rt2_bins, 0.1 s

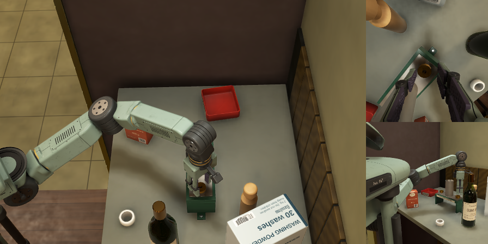R 698 -340 158, 0 0 -100, -100 -10 0, 42. Base. Camera 300 -946 1442, 30 52 -80, 84 -55 -4

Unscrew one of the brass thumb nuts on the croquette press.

0 128 130 125 128 128 122 165 128 128 128
